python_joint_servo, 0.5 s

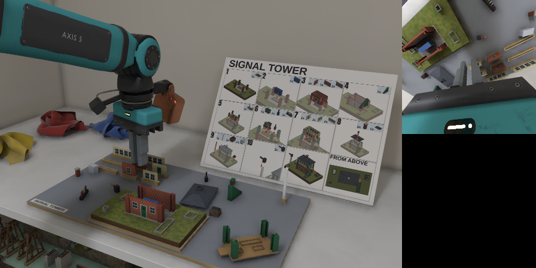R joints 12 1 106 0 73 14, 638 -127 91, 0 0 -100, 45 89 -1, 12. Camera -62 -475 450, 89 27 -36, 29 -96 2
arm.servo_j([0.214, 0.011, 1.857, -0.005, 1.274, 0.250])
arm.gripper.move(0.012)

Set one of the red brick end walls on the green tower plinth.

arm.servo_j([0.139, 0.069, 1.803, 0.000, 1.274, 1.402])
